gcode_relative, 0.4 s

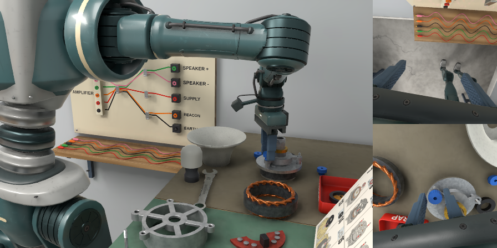R 391 -425 82, 1 0 -100, 78 62 0, 33. L 442 372 251, 0 0 -100, 0 -100 0, 110. Base. Camera -543 -737 481, 81 49 -31, 51 -86 -2

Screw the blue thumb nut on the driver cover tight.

T1 G91 G1 X-0.1 Y0.4 Z0.1 A0.0 B0.2 C36.8 S20.5
